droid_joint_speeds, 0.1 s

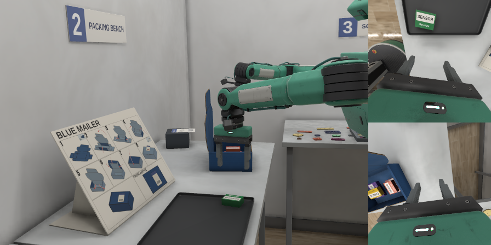R joints 87 64 -81 115 83 -90 65, 554 -331 152, 18 -1 -98, -24 -97 -3, 50. L joints 100 48 -106 101 -85 80 -60, 597 256 98, 1 -1 -100, 93 -37 1, 78. Torso joints 514. Base. Camera 641 1388 449, 9 -98 -19, -100 -9 -4

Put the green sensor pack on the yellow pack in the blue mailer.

[-0.03, 0.00, -0.02, 0.00, -0.03, 0.03, 0.00, 0.55, -0.11, 0.44, 0.01, -0.19, -0.12, 0.04, -0.94, 0.29, 0.019, 0.000, 0.000, 0.00]
